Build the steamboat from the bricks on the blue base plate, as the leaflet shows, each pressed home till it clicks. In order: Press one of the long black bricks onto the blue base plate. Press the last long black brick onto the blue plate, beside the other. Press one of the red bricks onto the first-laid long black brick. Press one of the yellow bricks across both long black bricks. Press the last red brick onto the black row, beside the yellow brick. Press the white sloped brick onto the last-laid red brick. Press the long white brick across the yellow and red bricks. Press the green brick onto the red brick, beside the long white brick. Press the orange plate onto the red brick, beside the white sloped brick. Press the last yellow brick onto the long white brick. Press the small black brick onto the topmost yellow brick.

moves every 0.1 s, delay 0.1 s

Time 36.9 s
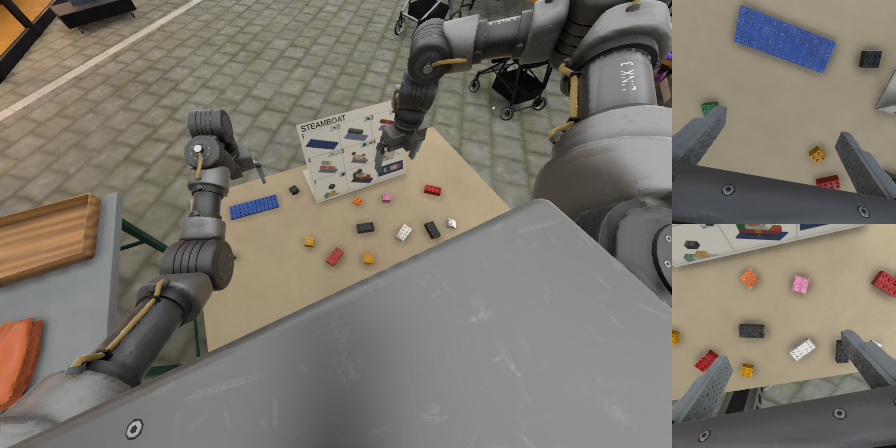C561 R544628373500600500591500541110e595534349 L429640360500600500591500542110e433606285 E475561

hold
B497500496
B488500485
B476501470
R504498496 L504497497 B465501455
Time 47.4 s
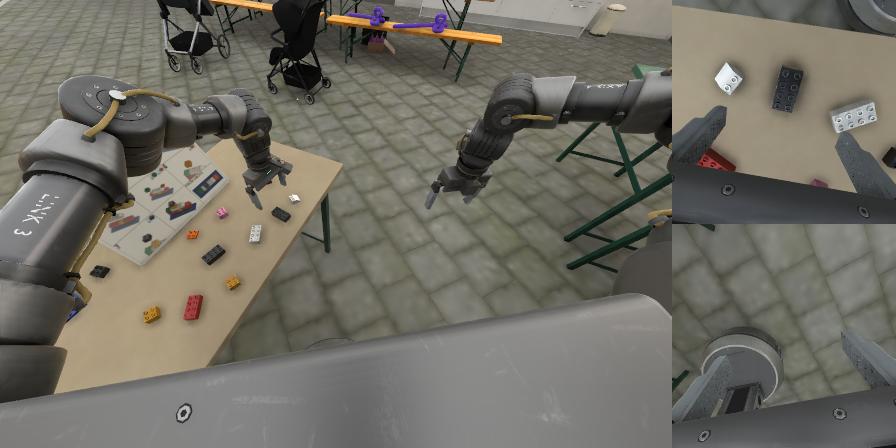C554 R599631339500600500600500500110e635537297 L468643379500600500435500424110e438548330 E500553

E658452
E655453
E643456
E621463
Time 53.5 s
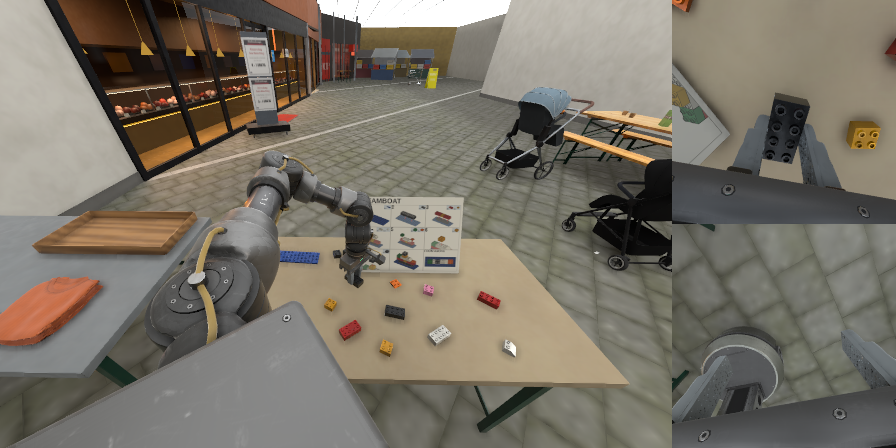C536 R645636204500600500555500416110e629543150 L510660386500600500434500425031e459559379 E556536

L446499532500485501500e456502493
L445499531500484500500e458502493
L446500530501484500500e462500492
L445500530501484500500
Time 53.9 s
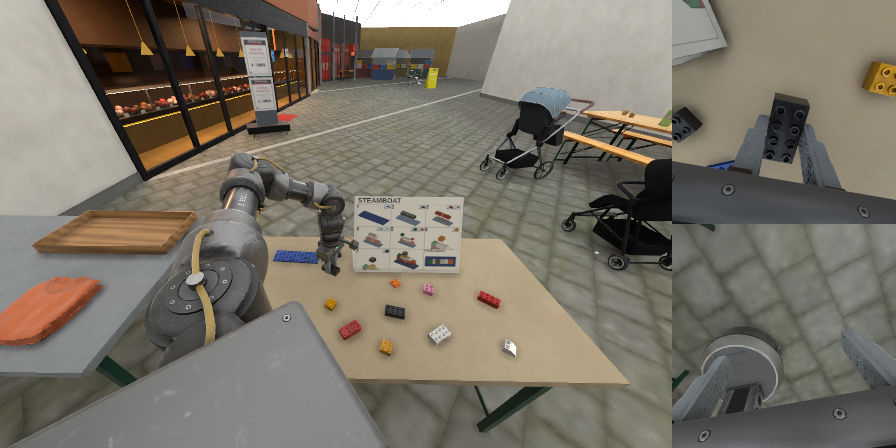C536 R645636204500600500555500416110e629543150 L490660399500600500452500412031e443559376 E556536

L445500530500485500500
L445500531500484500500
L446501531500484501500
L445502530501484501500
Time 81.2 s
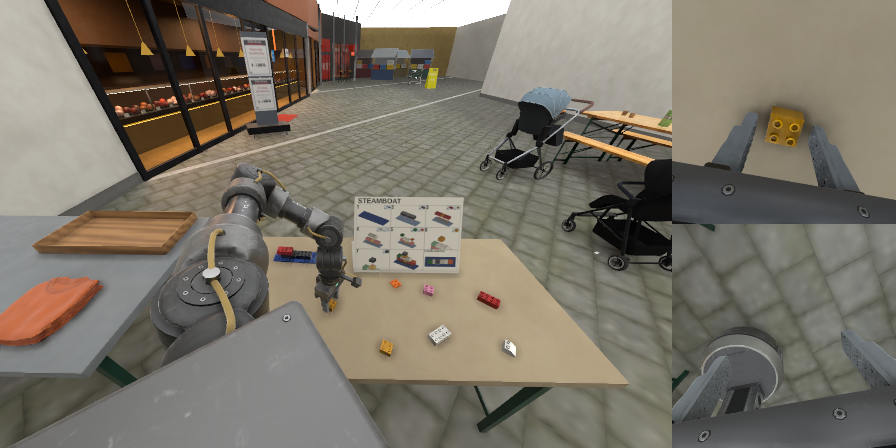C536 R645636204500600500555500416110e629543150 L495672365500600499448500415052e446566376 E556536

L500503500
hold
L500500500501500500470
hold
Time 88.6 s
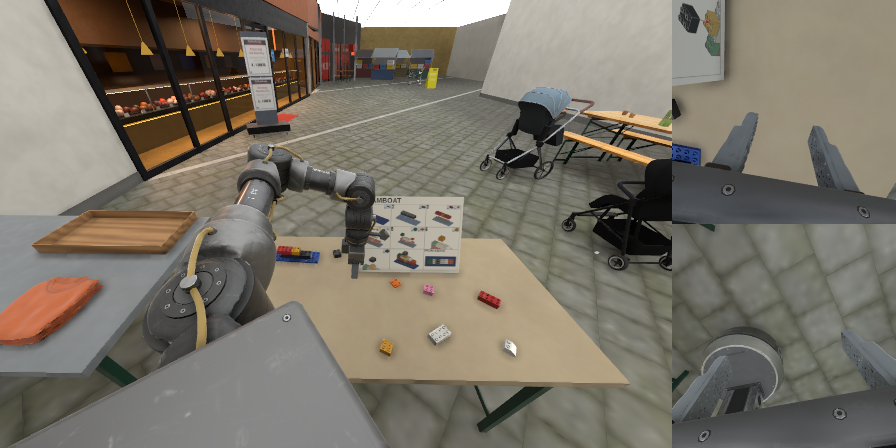C536 R645636204500600500555500416110e629543150 L519644376499600501492501400052e463553379 E556536

L547500462e552492499
L546500463e553491496
L544500465e550493494
L536500471e541498493
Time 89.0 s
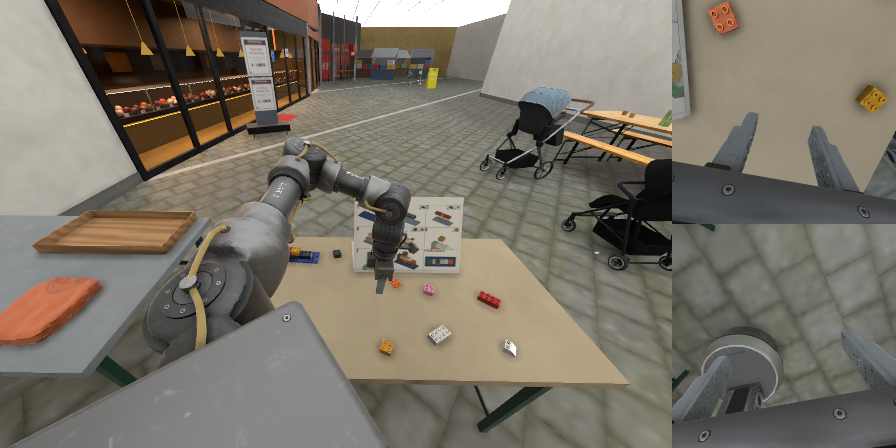C536 R645637204500600500555500416110e629543150 L537644361499600500491500400052e484551377 E556536

L526500478e531501493
L514500488e515500497
Le505499499
L500500500
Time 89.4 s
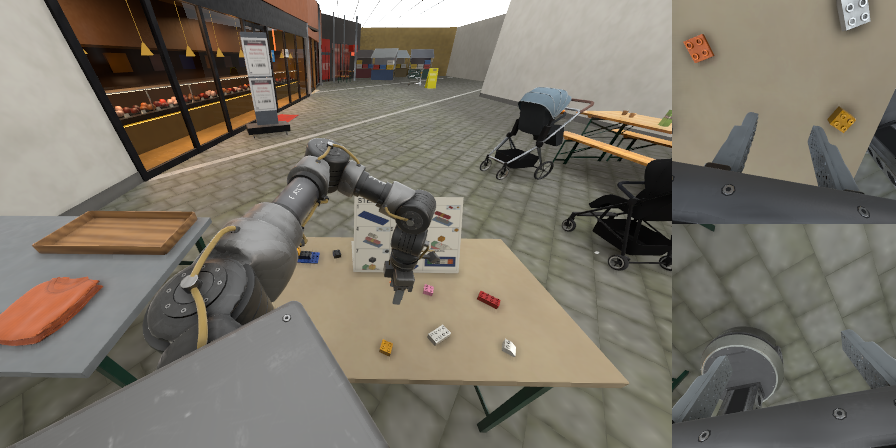C536 R645636204500600500555500416110e629543150 L544644355500600500492500400052e493550375 E556536

hold
hold
hold
B501500499
B505500492
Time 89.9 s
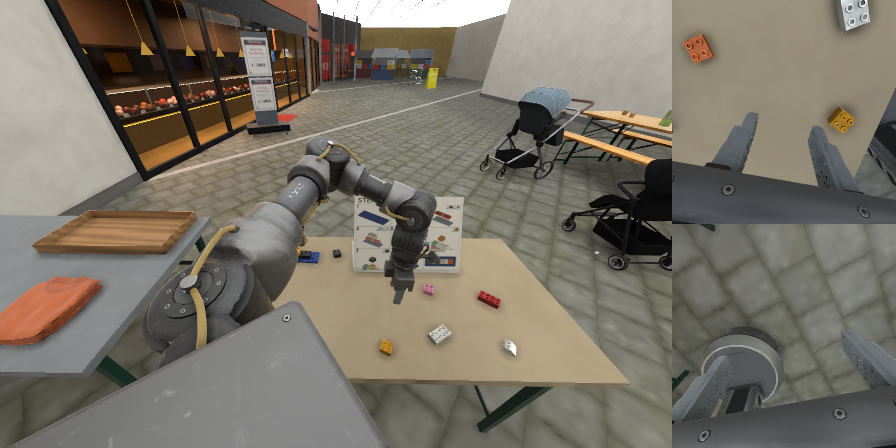C536 R645636204500600500555500416110e629543150 L544643355500600500491500400052e493550376 E556536

B512500478
L502501500 B521499461
R503502499 L504501499500500500500 B528499447
R503503498 B534498438
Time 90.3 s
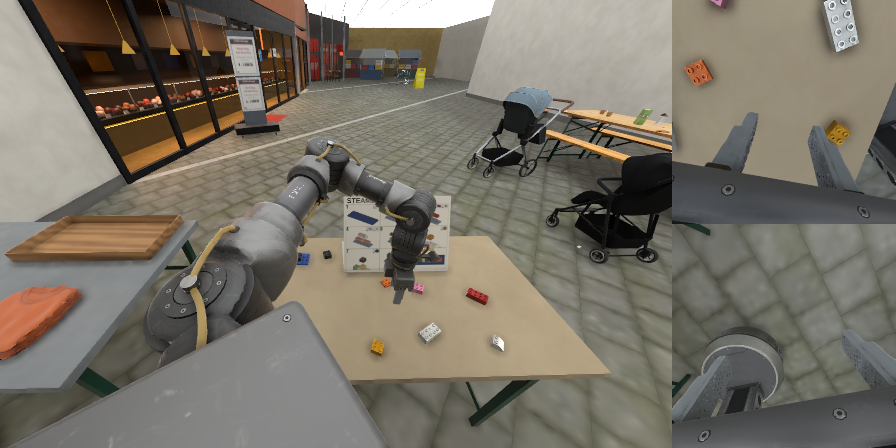C536 R645635203500600500555500416110e630543148 L545643355500600500491500400052e499550376 E557536

B538498431
L501499500 B540497428
B539497430
R500500499 B535498437
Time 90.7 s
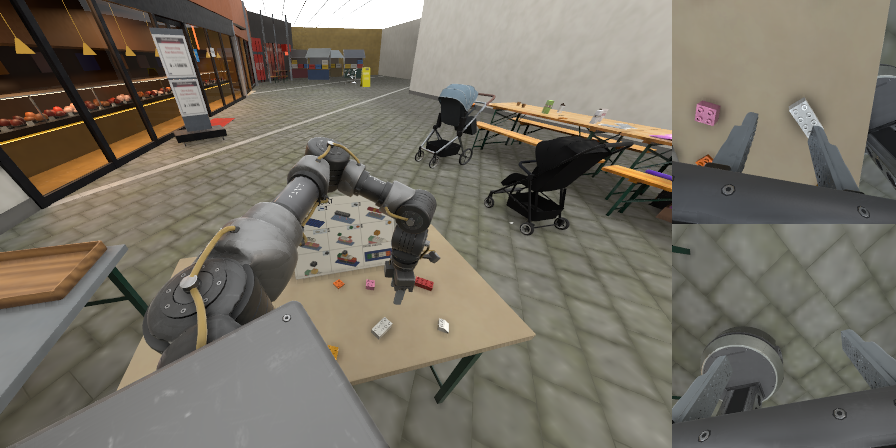C536 R645636203500600500555500416110e629543147 L545643355500600500492500400052e499550376 E556536

L499500499 B530498447
B524499457
R498498500 B516499472
L497499500
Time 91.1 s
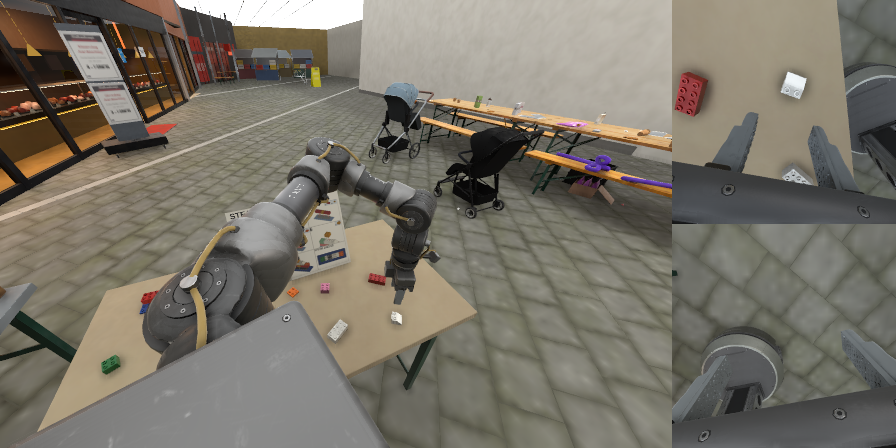C536 R644636203500600500555500416110e628543149 L544643355500600500492500400052e494550376 E556536

R498498502 L496499501 B502500505
B503500518
B507500532
R501501503 B510500545
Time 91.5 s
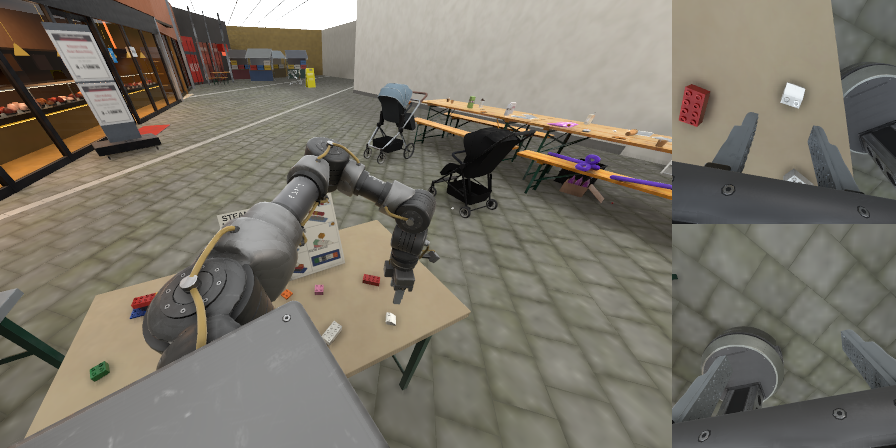C536 R645636204500600500555500416110e631543153 L544643356500600500491500400052e491550377 E556536

L501502502 B512500555
B514500564
R499499501 L497500501 B515501572
B516501577
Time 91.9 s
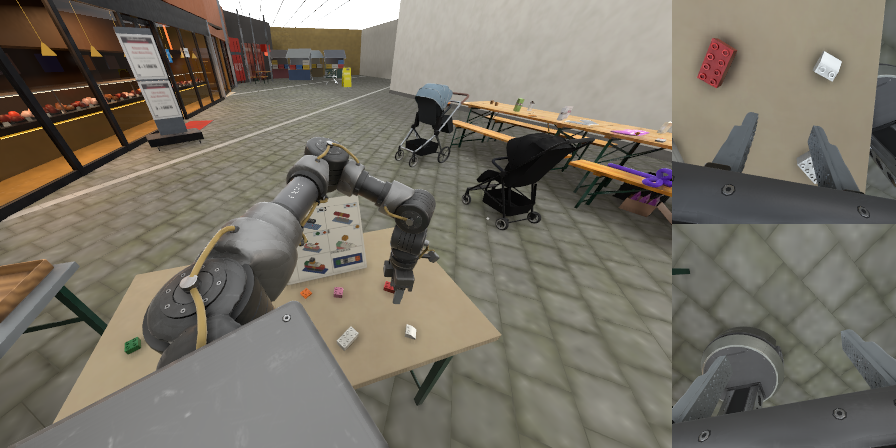C536 R645636204500600500555500416110e631543155 L544643356500600500492500400052e488550376 E556536

L498500500500499500500 B516501579
L500500500 B517501578
R500500500 B516501575
B515501570
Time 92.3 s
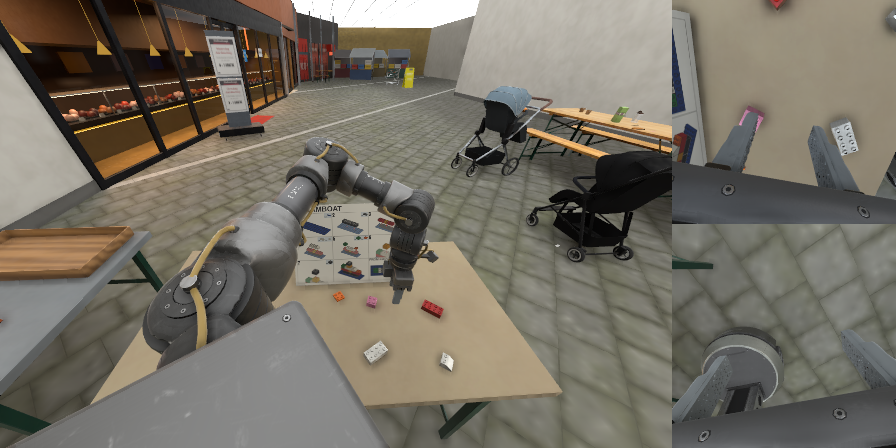C536 R645636204500600500555500416110e632543155 L543643355500600500492500400052e488550376 E556536

B513501563
R499499499 B512501553
B509500541
R500500498 L501499499 B506500527
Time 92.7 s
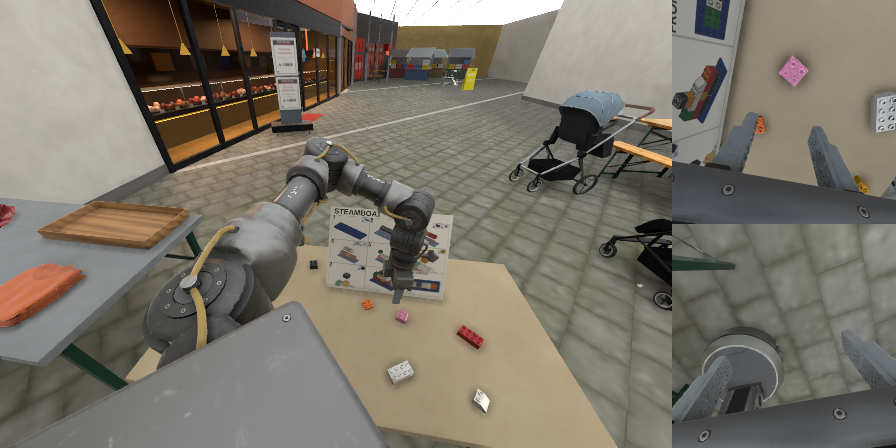C536 R645636204500600500555500416110e631543152 L544643355500600500492500400052e490550375 E556536

L501499498500501500500 B503500514
R499500497 L501499498
hold
hold
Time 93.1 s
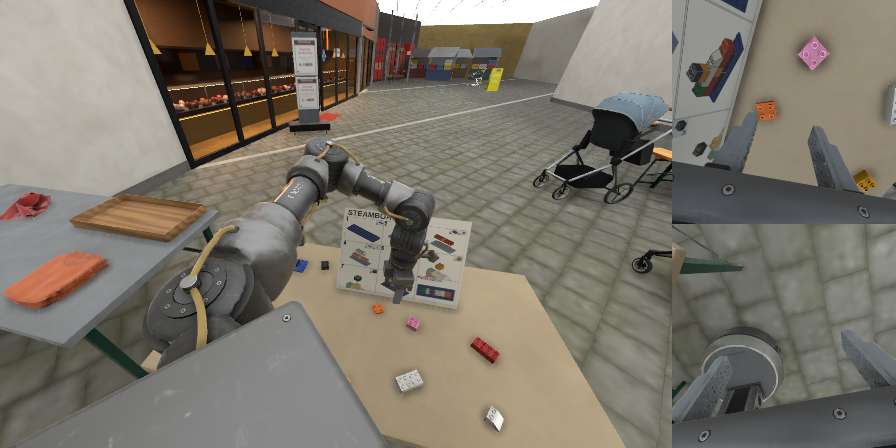C536 R645636204500600500555500416110e629543150 L544643355500600500492500400052e492550376 E556536

L500500500
hold
R500499500
hold
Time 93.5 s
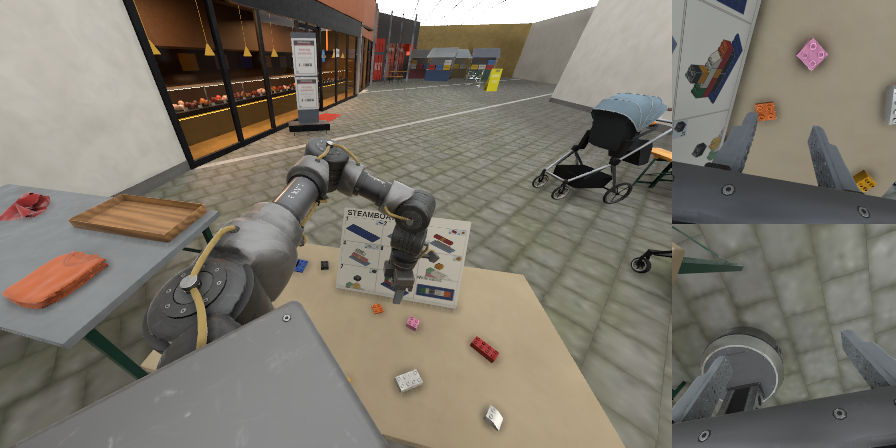C536 R645636204500600500555500416110e629543150 L544643355500600500492500400052e492550375 E556536

hold
hold
hold
L510502496500504500500
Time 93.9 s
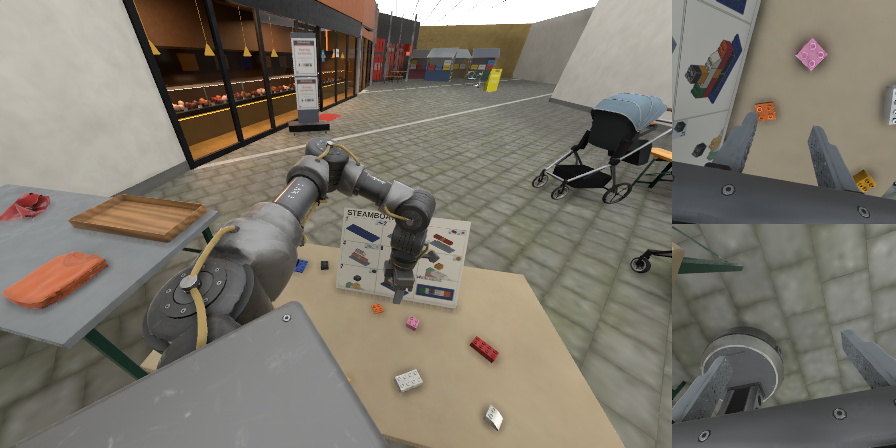C536 R645636204500600500555500416110e629543150 L544643355500600500492500400052e492550376 E556536

L522504491500508500500
L538507483500514500500
L549509479500517500500
L556510476500520500500
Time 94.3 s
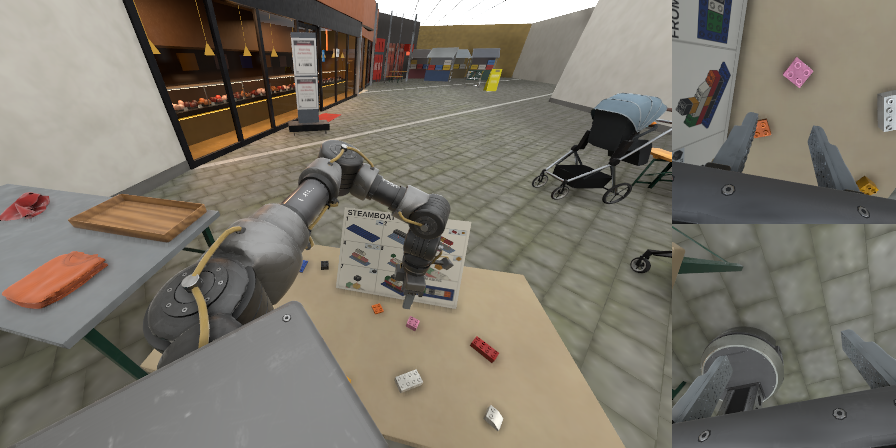C536 R645636204500600500555500416110e629543150 L556646350500600500476500403052e505552371 E556536

L558511476500521500500e556504471
L557511476500521500500e556504465
L557510476501521499500
L557511475500521499500
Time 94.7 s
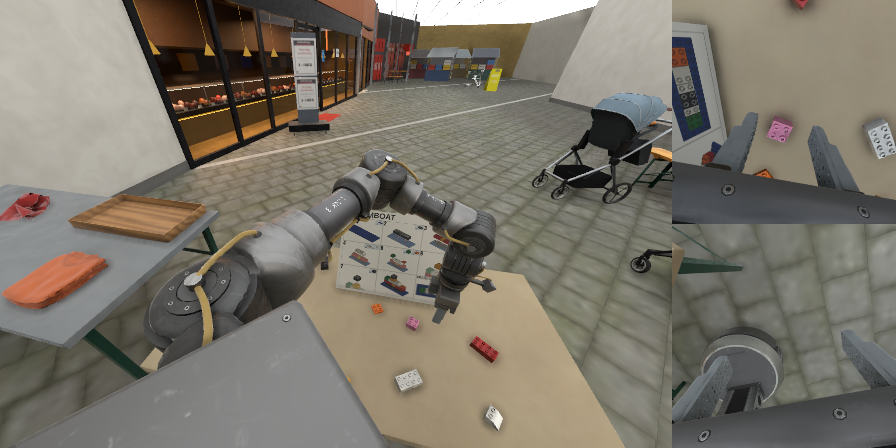C536 R645636204500600500555500416110e629543150 L579650341499600500450500413052e527554358 E556536

L556513476500520499500
L556516477500520500500
L552518478501520500500
L541519482501517499500
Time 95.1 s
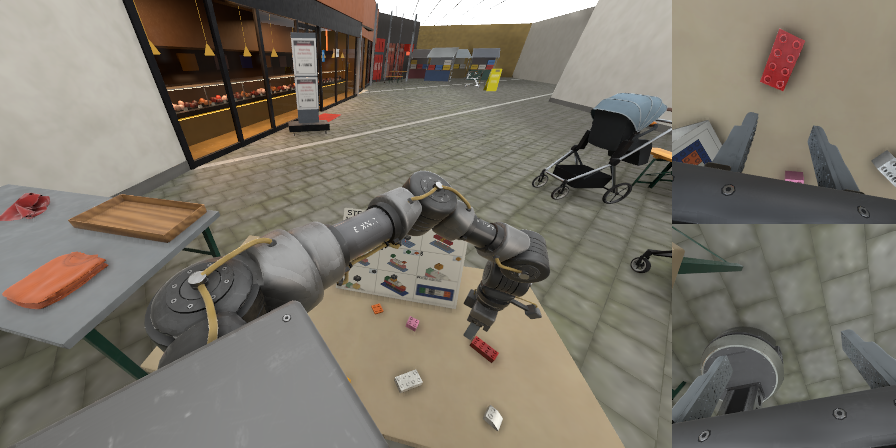C536 R645636204500600500555500416110e629543150 L600656332499600500428499430052e545560338 E556536

L527518489500512499500
L513512496500506499500
hold
hold
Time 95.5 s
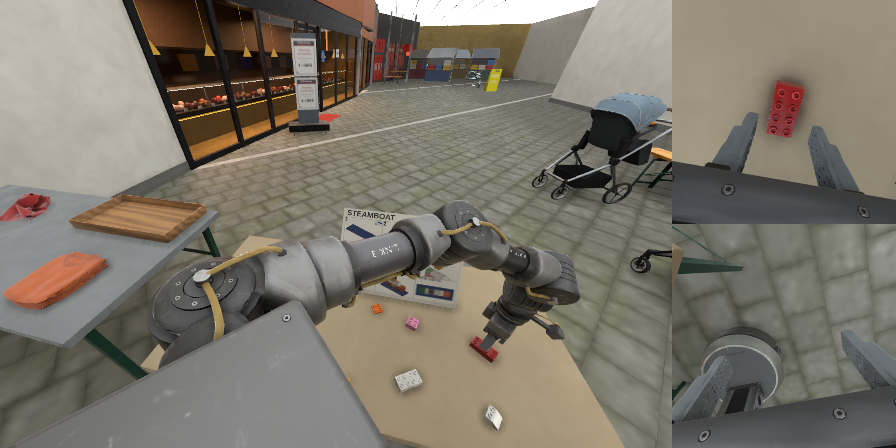C536 R645636204500600500555500416110e629543150 L607661329500600500421500439052e551565328 E556536

hold
L500500500
L500503500
L498509501
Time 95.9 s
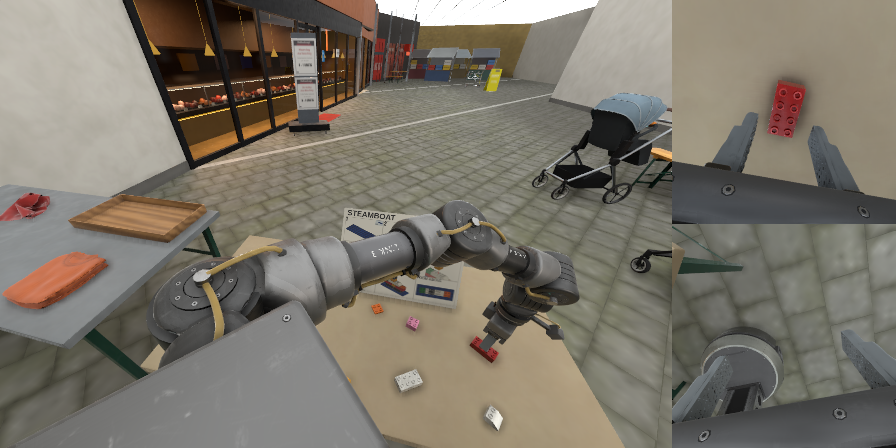C536 R645636204500600500555500416110e629543150 L607661329500600500421500438052e551565329 E556536

L497517502
L497523502
L498524501
L500519500
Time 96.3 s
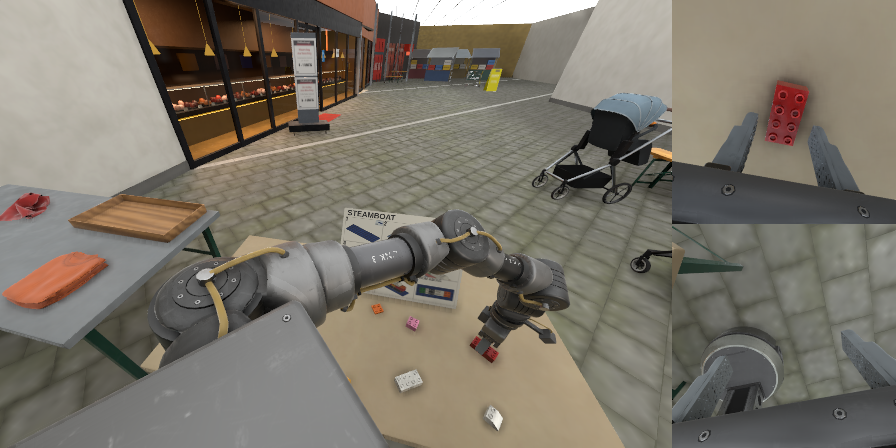C536 R645636204500600500555500416110e629543150 L606669329500600500421500438052e551571327 E556536

L500512500
hold
hold
hold
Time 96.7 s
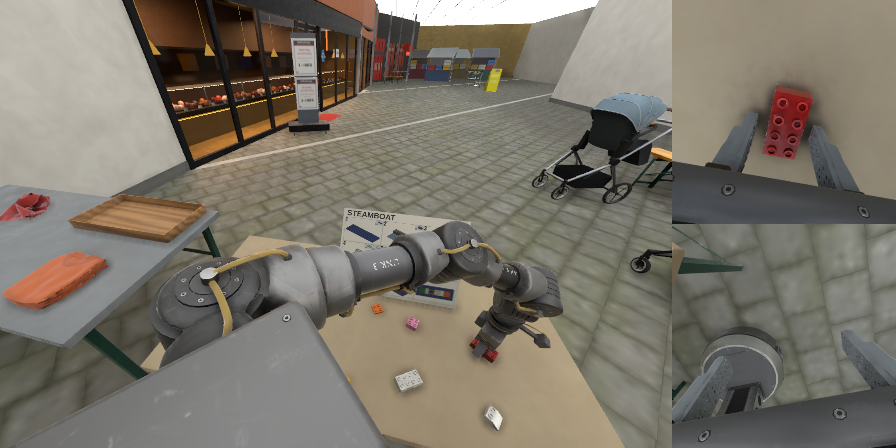C536 R645636204500600500555500416110e629543150 L606672329500600500421500438052e551573326 E556536

L500500500500499500470
hold
hold
hold
hold
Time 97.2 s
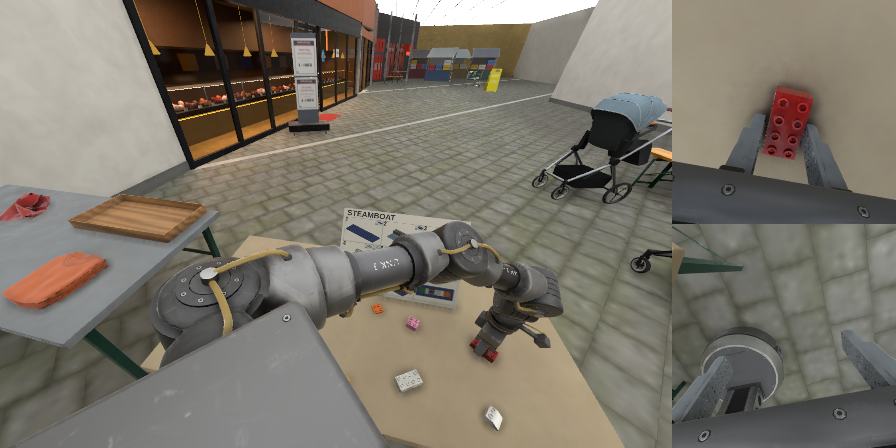C536 R645636204500600500555500416110e629543150 L606672329500600500422500438031e551573326 E556536

hold
L500494500
L499483500
L491472505500498500500e492472523
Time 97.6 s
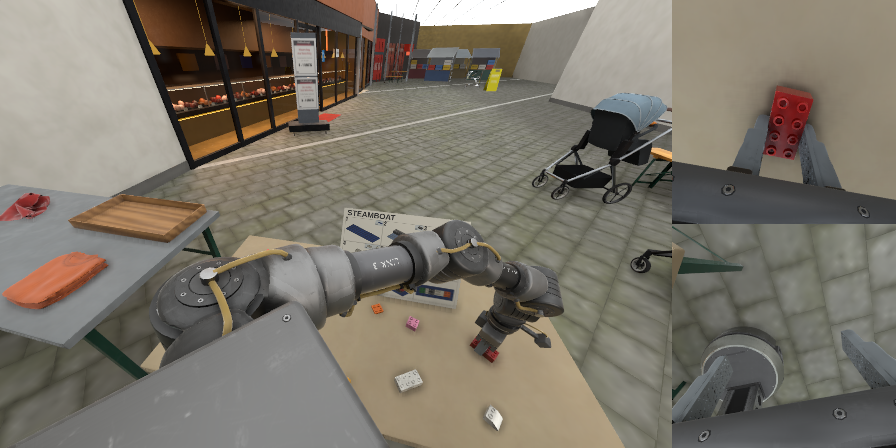C536 R645636204500600500555500416110e629543150 L606670329500600500422500438031e551571327 E556536

L476466511500496500500
L462467517500495500500
L452475521499494500500
L447484524499494500500
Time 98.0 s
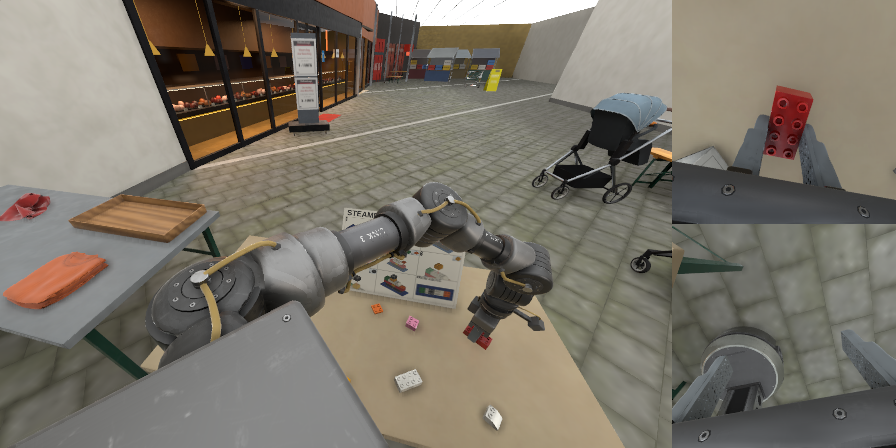C536 R645636204500600500555500416110e629543150 L594658335501600501426501433031e541559345 E556536

L444491525499494501500
L444493525500494501500e454489541
L444496525500494501500e453491537
L444496525500494500500e450491534
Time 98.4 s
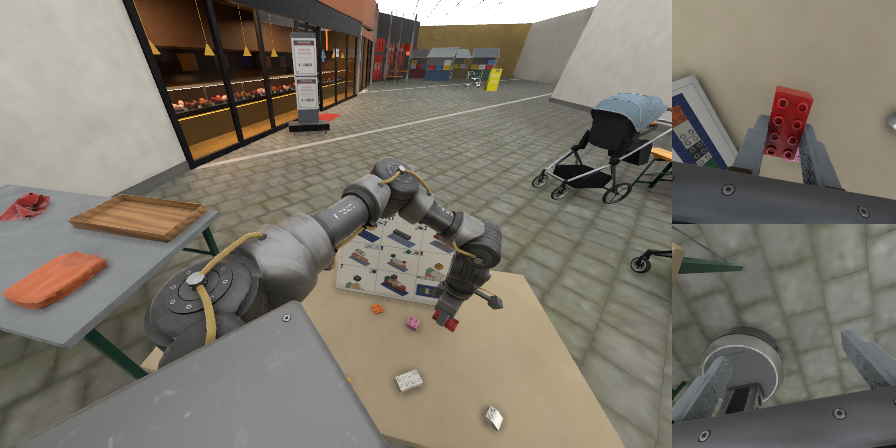C536 R645636204500600500555500416110e629543150 L573655344500600501431501427031e522555361 E556536

L443495524499494500500
L443494524499494501500
L443494524500494501500
L444494523500494501500
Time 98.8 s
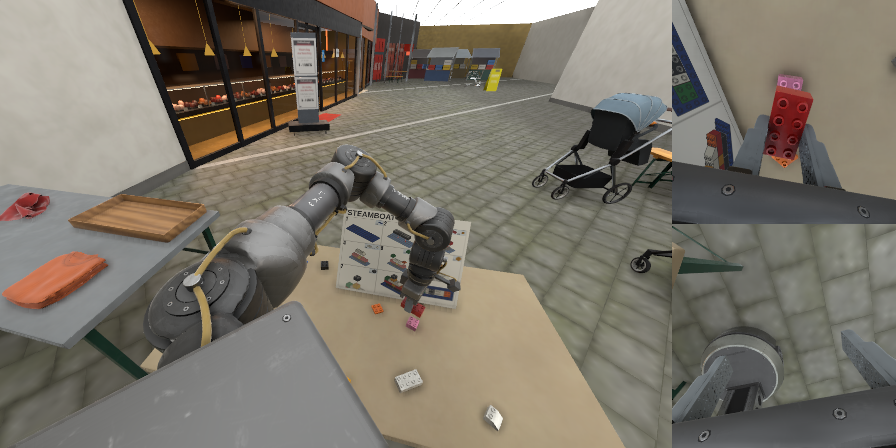C536 R645636204500600500555500416110e629543150 L551653354500600500437500422031e502553373 E556536

L443493522500494500500
L444492522500495500500e440495513
L444492522500495500500e440494509
L444493523500494501500e438496506
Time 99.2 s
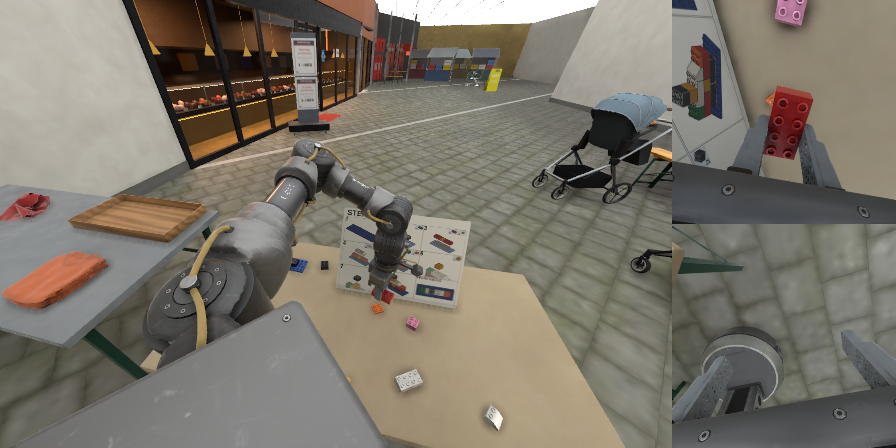C536 R645636204500600500555500416110e629543150 L529649363501600500443500418031e478551378 E556536

L444493524500494501500e438498502
L446495527500494501500
L447497530500494500500
L448499532500494500500
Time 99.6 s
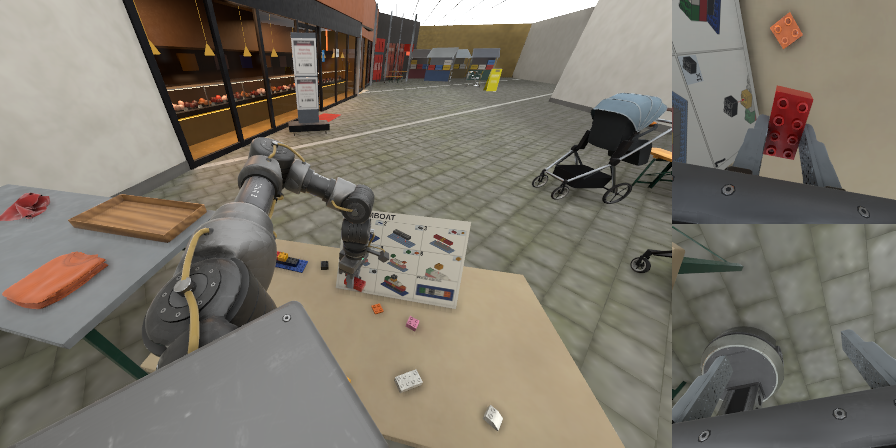C536 R645636204500600500555500416110e629543150 L508648373500600500450500413031e454552378 E556536

L449500533500494500500
L450501534500494501500
L452502536501494501500
L452503538501494500500
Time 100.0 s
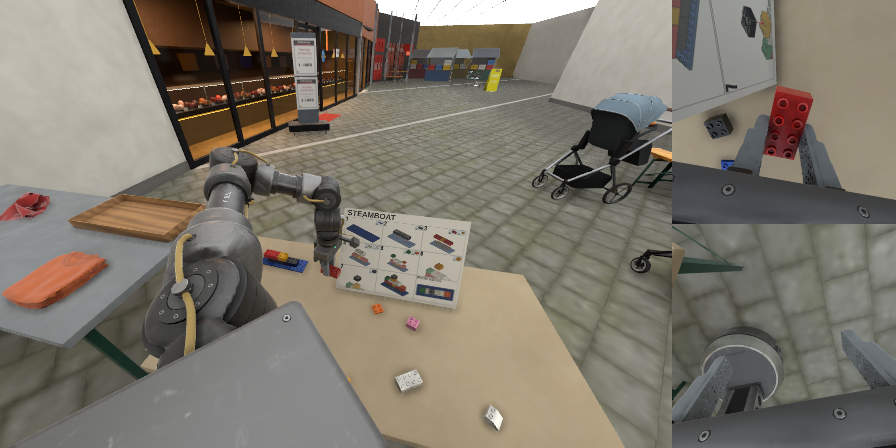C536 R645636204500600500555500416110e629543150 L489648386500600499457500410031e435556373 E556536

L453504539501494500500
L453506539500494500500
L454506539500494501500
L454508539501494501500
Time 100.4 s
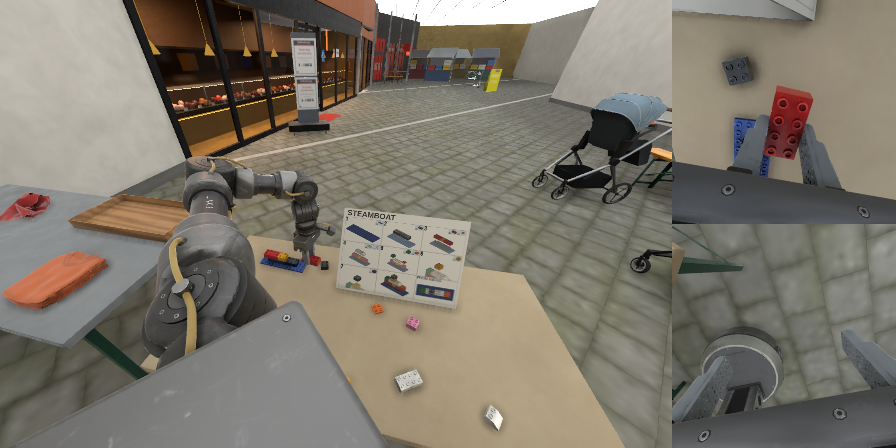C536 R645636204500600500555500416110e629543150 L471650401500600499465499406031e425558369 E556536

L455510538501494500500
L461513532501495500500
L474516522
L487514512501498501500
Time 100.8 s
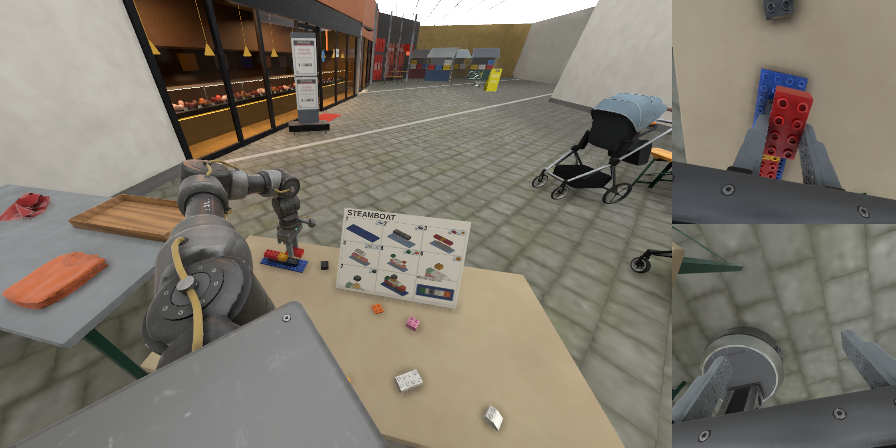C536 R645636204500600500555500416110e629543150 L456655414501600500471500404031e424560369 E556536

L496508505
hold
hold
hold
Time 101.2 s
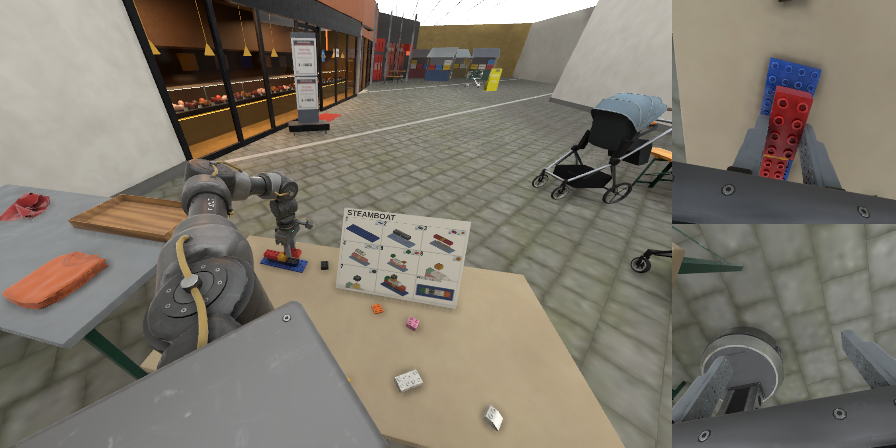C536 R645636204500600500555500416110e629543150 L455657415500600500472500404031e425560369 E556536

L501504498
L502508497500499501500
L502513498
L502515500
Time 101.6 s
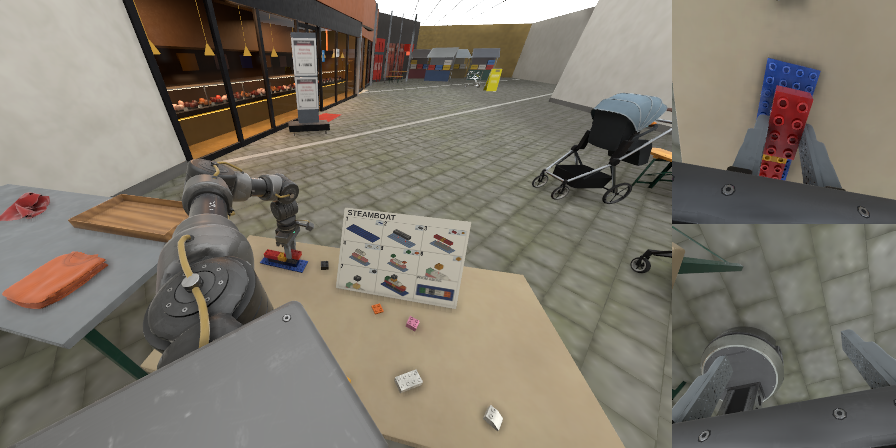C536 R645636204500600500555500416110e629543150 L455660414499600500473500404031e426560370 E556536

L500514500
L499511500
L498508500
L499506500
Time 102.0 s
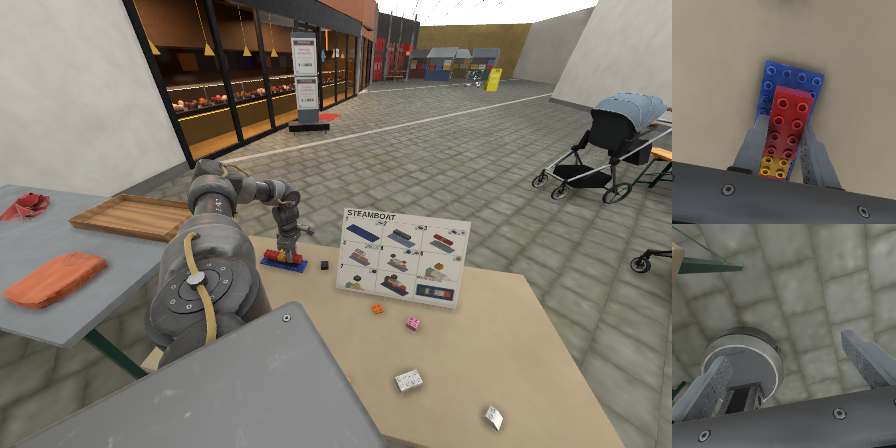C536 R645636204500600500555500416110e629543150 L455665414499600500473500404031e428561371 E556536

hold
L500502500
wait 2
L500505500
L500509500500500499500
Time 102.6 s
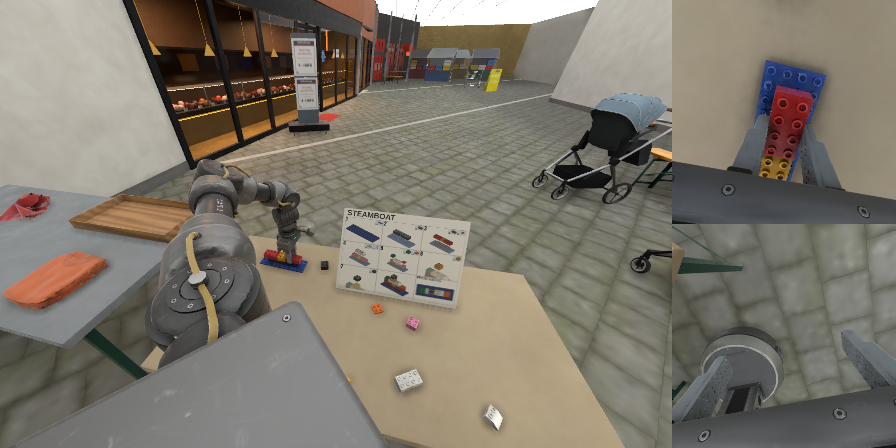C536 R645636204500600500555500416110e629543151 L455665415499600500473500404031e429561371 E556536

L500511500
L500513500
hold
hold
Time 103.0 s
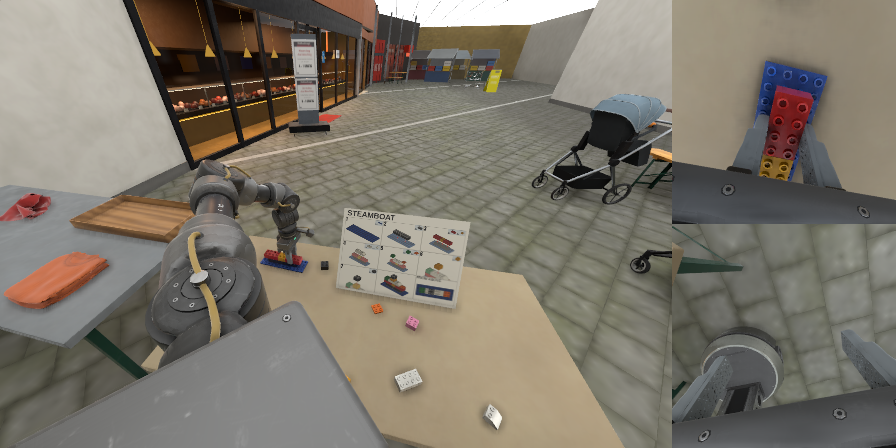C536 R645636204500600500555500416110e629543151 L455666416500600501473501404031e429562372 E556536

hold
L500506500
L500501500499500500510
hold
hold
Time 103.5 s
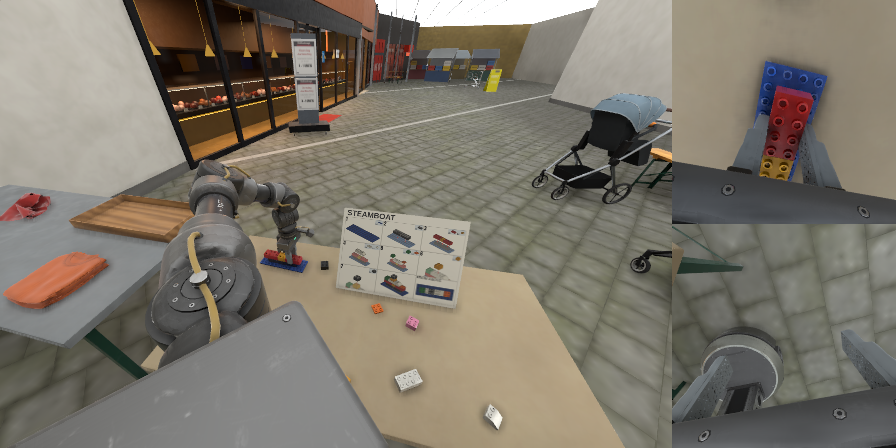C536 R645636204500600500555500416110e629543150 L455666415500600501473500404033e429561371 E556536

L500500499
L500496499500500500511
L500488499
L502479498
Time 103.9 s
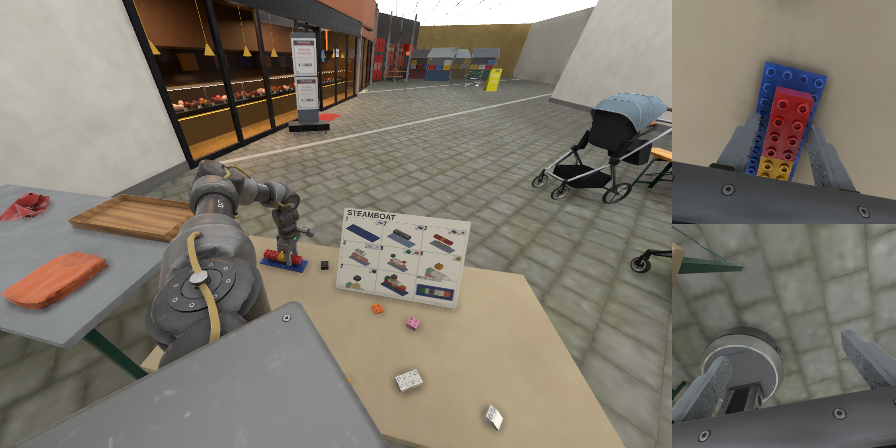C536 R645636204500600500555500416110e629543150 L455665414500600500473500404052e428561371 E556536

L511473488500502500500
L521473475500503500500
L532480464500505500500
L537489458500505500500
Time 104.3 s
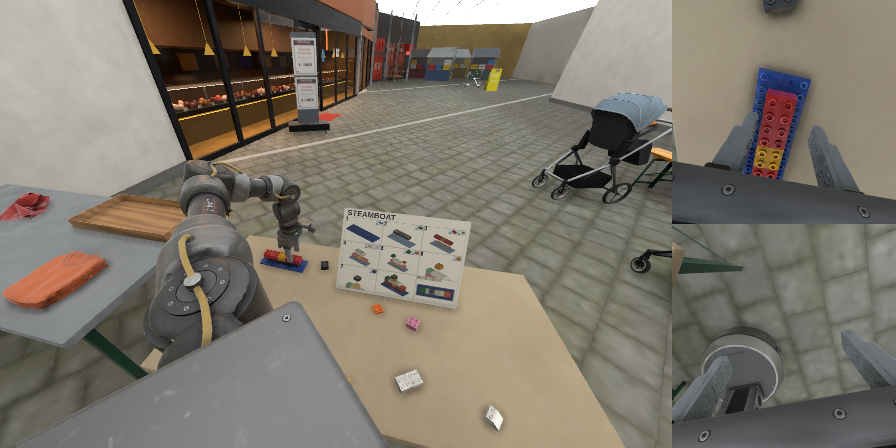C536 R645636204500600500555500416110e629543150 L460656408500600501470500405052e423560368 E556536

L540496456500505500500
L540500455499505500500
L541501455499505500500
L541501455499505500500
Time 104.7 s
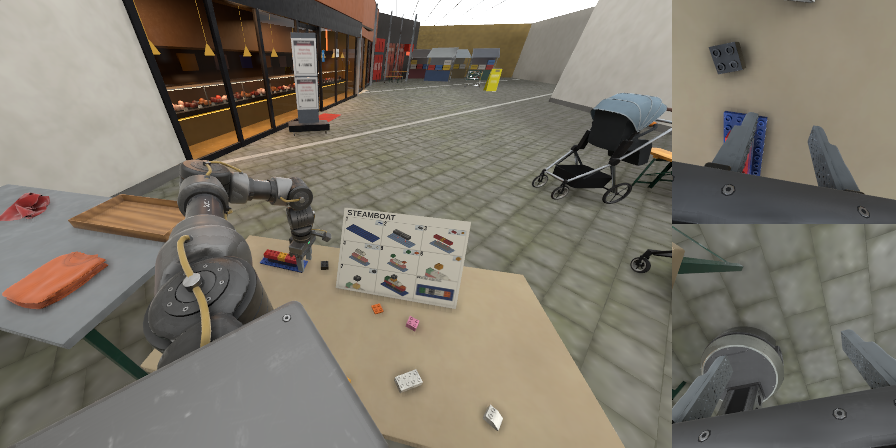C536 R645636204500600500555500416110e629543150 L475654391500600501464501407052e426559370 E556536

L542501456499505499500
L543501457499505499500e535498514
L543501458500505500500e542497515
L544501458500506500500e550497515
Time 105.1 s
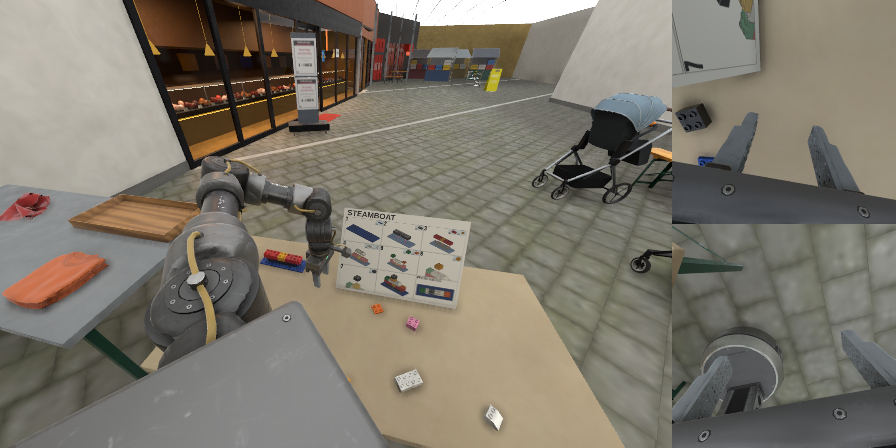C536 R645636204500600500555500416110e629543150 L491655375500600500458500409052e439559375 E556536

L544501459499506500500e553498513
L545501460499505500500
L546501461500505500500
L546501462500505500500
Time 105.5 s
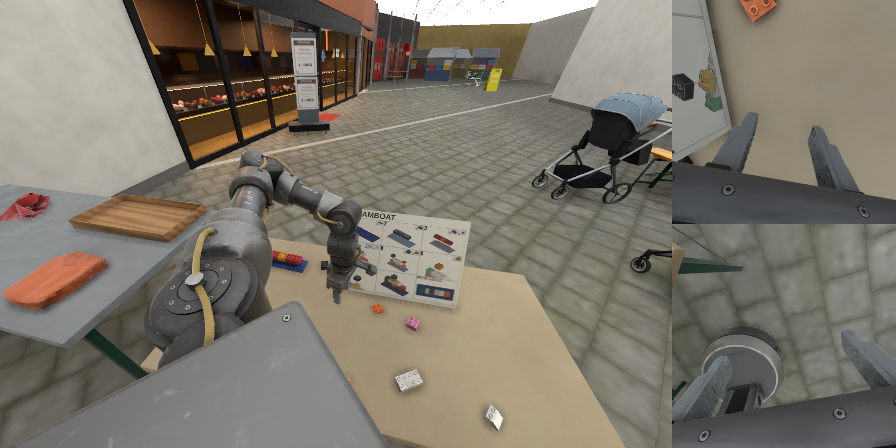C536 R645636204500600500555500416110e629543150 L508655359500600501451500413052e462558379 E556536

L547500461499505499500
L547500462499505499500e566501493
L547500462500505500500e568500489
L546500463500506500500e565500485
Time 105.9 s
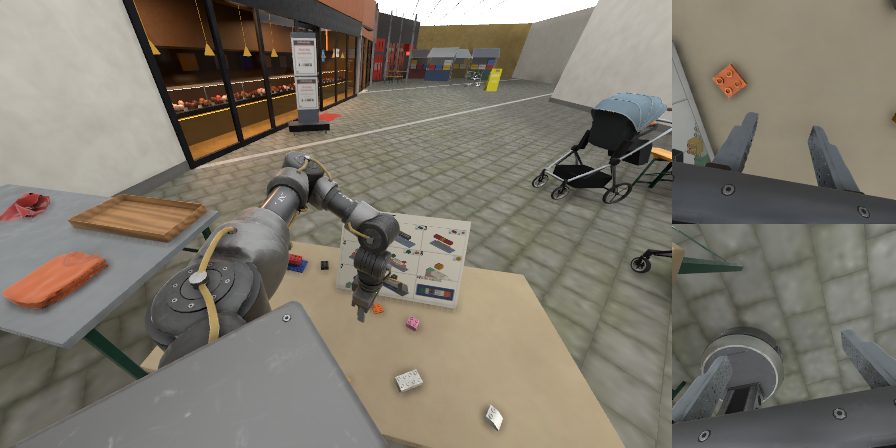C536 R645636204500600500555500416110e629543150 L527655344500600500445500416052e488559377 E556536

L546500462500505500500e561502482
L546501461499505500500e560503477
L546501461500505500500e559503473
L546500462500505499500e555502470
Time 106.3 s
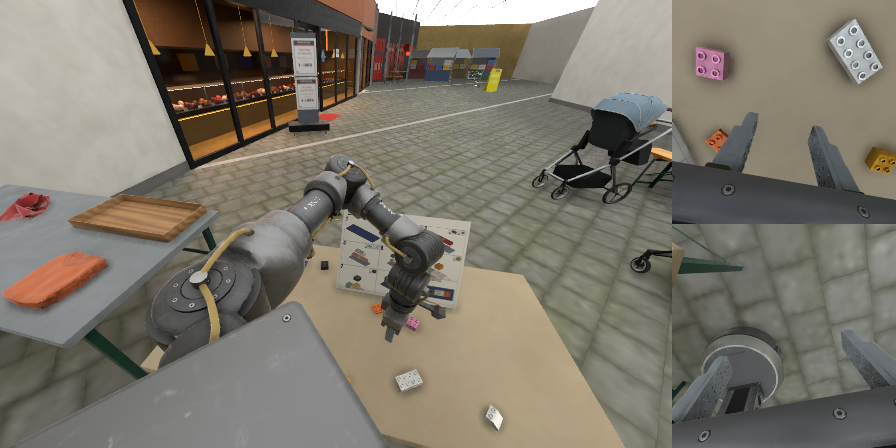C536 R645636204500600500555500416110e629543150 L544655329499600500440500420052e511560368 E556536

L547500461500506499500e551503468
L546499461500506499500e549502465
L545500461500505500500e547502462
L545500461500505500500e544502460
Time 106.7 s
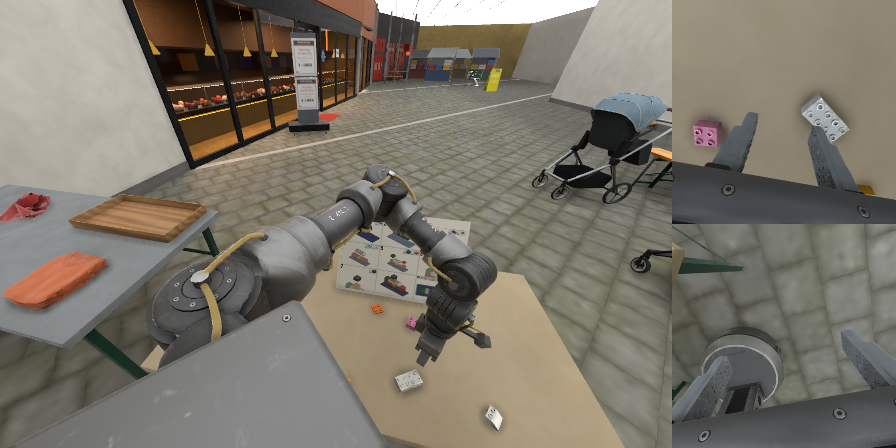C536 R645636204500600500555500416110e629543150 L562655314500600501434500425052e531561355 E556536

L546500461499505500500e541502458
L545502461499505499500
L545505462500505499500
L541508464500505499500
